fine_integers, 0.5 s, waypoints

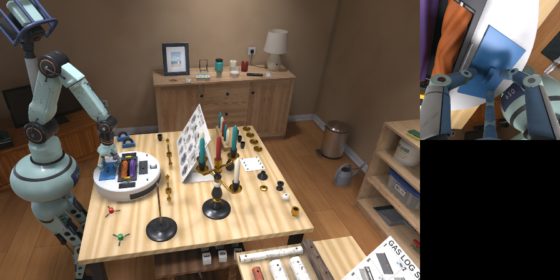R 291 -120 102, -17 1 -99, -99 2 17, 45, tips 0 -35 146, 25 14 146, -25 14 147. Base. Camera 560 -1471 1080, 17 83 -53, 98 -19 2
29148,-11990,10154,21190,-21542,-1967,4523,0,-3481,14604,2480,1413,14644,-2469,1425,14664,0,0,0

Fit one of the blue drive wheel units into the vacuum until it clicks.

32297,-518,11789,26057,-15626,-1117,4688,0,-3213,14648,2737,1535,14637,-2728,1547,14656,-9,-1,-1
